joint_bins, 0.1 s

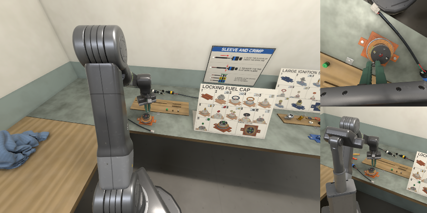R joints 33 37 88 0 55 -21, 431 -322 81, 0 0 -100, 21 98 0, 8. Torso joints 395. Camera -100 -50 643, 61 -43 -67, -58 -82 0

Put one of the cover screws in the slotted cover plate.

127 129 129 128 126 129 0 128
